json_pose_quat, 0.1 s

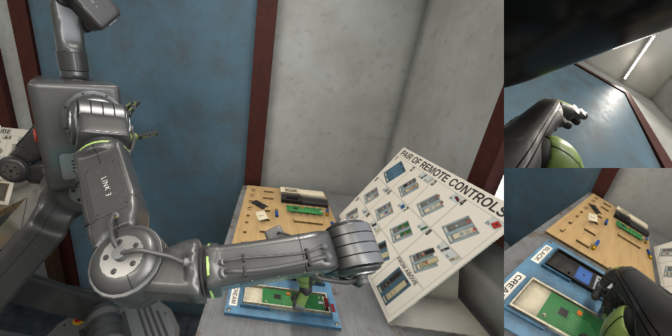R 309 -553 38, -12 12 -98, 64 77 2, 29, tips 16 17 107, 16 78 108, 6 43 74, -10 40 66, -21 39 60. L 218 147 264, 84 -24 49, 44 -24 -86, 96, tips 15 12 123, 21 -106 124, 4 -106 125, -13 -107 122, -28 -104 102. Base. Camera -18 -821 435, 56 76 -33, 81 -58 8
{"right": {"position": [0.309, -0.553, 0.038], "rotation": [0.080, -0.339, -0.937, -0.038], "gripper": 0.029, "thumb": [0.016, 0.017, 0.107], "index": [0.016, 0.078, 0.108], "middle": [0.006, 0.043, 0.074], "ring": [-0.010, 0.040, 0.066], "little": [-0.021, 0.039, 0.060]}, "left": {"position": [0.218, 0.147, 0.264], "rotation": [0.483, -0.325, 0.384, -0.717], "gripper": 0.096, "thumb": [0.015, 0.012, 0.123], "index": [0.021, -0.106, 0.124], "middle": [0.004, -0.106, 0.125], "ring": [-0.013, -0.107, 0.122], "little": [-0.028, -0.104, 0.102]}, "base": [0.000, 0.000, 0.000]}

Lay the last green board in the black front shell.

{"right": {"position": [0.312, -0.550, 0.044], "ring": [-0.010, 0.040, 0.065]}}
